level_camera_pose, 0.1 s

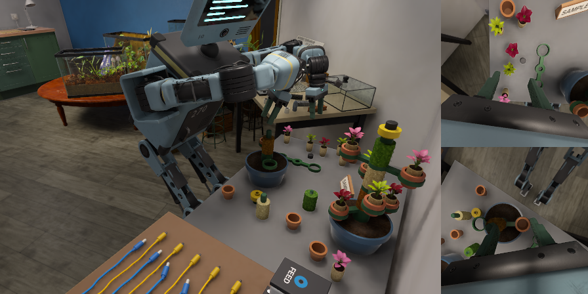R 174 426 957, -38 92 -7, -16 1 99, 63. L 414 472 1093, 10 99 -11, -71 0 -71, 58. Base. Camera 1373, -1 50 86, 100 2 0
R544607489462592493484501599063 L603618523510599489429500429058 B500500500

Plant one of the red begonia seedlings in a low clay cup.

R543599484461591487468500595063 L604620521518598488441500420058
